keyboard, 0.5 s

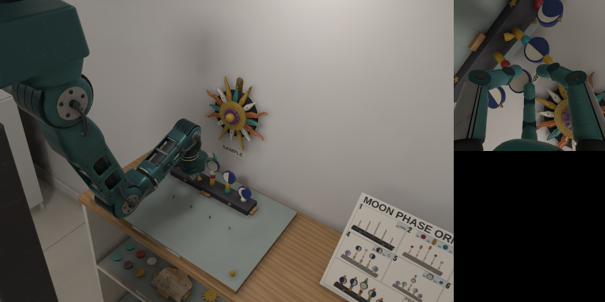R -29 793 1028, 21 64 74, 14 -77 62, 25, tips 0 -21 152, 18 10 153, -18 10 153. Base. Camera 952, 5 58 81, 100 -8 0

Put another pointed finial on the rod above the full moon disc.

> a6 f36 w1 i21 e15 j24 x1
